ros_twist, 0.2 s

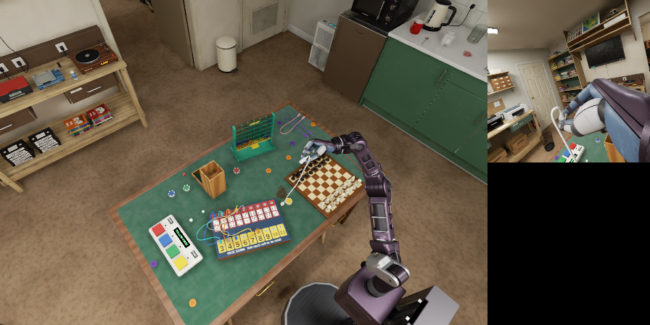R 507 -59 666, -2 93 -37, 93 16 33, 1, tips 11 30 105, 13 49 106, 6 37 54, -9 36 48, -19 34 44. Base. Camera 201 506 1472, 44 -39 -81, -66 -75 0

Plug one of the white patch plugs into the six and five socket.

twist: {linear: {x: -0.034, y: 0.014, z: 0.005}, angular: {x: -0.05, y: 0.31, z: -0.15}}
gripper: {position: 0.000}
thumb: {thumb_x: 0.003, thumb_y: 0.013, thumb_z: -0.005}
index: {index_x: 0.005, index_y: -0.019, index_z: -0.009}
middle: {middle_x: 0.000, middle_y: 0.005, middle_z: -0.001}
ring: {ring_x: 0.002, ring_y: 0.005, ring_z: -0.004}
little: {little_x: 0.000, little_y: 0.005, little_z: -0.001}
cmd_vel: {linear: {x: 0.000, y: 0.000}, angular: {z: 0.00}}
